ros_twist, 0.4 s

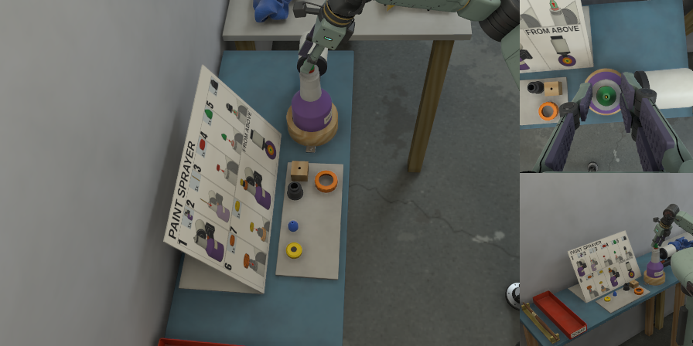R 813 -17 254, 40 14 -91, 34 -94 0, 34. Base. Camera 380 692 1143, 36 -39 -85, -85 -52 -12

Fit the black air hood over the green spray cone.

twist: {linear: {x: -0.006, y: 0.026, z: 0.148}, angular: {x: -0.02, y: -0.09, z: -0.18}}
gripper: {position: 0.050}
cmd_vel: {linear: {x: 0.000, y: 0.000}, angular: {z: 0.000}}
